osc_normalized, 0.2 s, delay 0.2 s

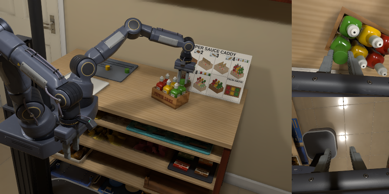R 350 -330 242, 0 0 -100, 0 -100 0, 40. L 492 574 143, 0 0 -100, -100 1 0, 29. Base. Camera 857 -1023 962, -30 81 -50, 92 38 7

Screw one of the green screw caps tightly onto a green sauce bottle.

[0.000, 0.000, 0.000, 0.000, 0.000, 0.000, 0.27, 0.000, 0.002, -0.002, 0.002, 0.006, -0.535, 1.00, 0.000, 0.000, 0.000]
